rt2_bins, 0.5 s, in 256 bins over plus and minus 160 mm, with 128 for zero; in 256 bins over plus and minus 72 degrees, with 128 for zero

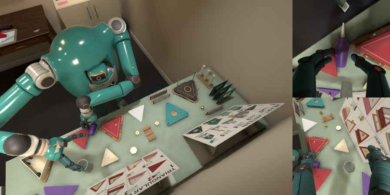R 398 -339 211, 37 44 -82, 77 -64 1, 126, tips 0 -75 146, 12 74 147, -12 74 147. L 239 -240 38, 3 -24 -97, 81 57 -12, 48, tips 0 33 146, 12 -31 147, -12 -32 147. Base. Camera 736 -227 886, -39 37 -85, 74 67 -5

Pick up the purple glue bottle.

0 128 128 128 128 128 128 0 128 128 128 128 128 128 128 128 128 129 127 120 128 128 128 162 128 126 128 128 130 128 128 130 128 128 128 128
